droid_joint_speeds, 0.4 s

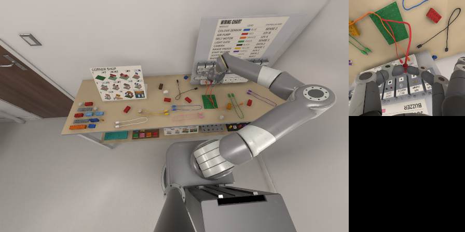R joints 72 71 81 107 -111 69 -45, 665 -188 240, 39 -6 -92, 41 91 11, 5, tips 0 -19 158, 30 124 158, 0 10 161, -30 126 156. Torso joints 854. Base. Head -4 62. Camera 4 152 925, 47 -3 -88, -7 -100 0

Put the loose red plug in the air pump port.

[-0.18, 0.24, -0.13, -0.62, 0.58, -0.34, -1.53, 1.00, 0.000, 0.000, 0.000, 0.000, 0.000, 0.000, 0.000, 0.000, 0.000, 0.000, 0.000, 0.000, -0.002, 0.000, 0.000, 0.000, 0.00, 0.00]
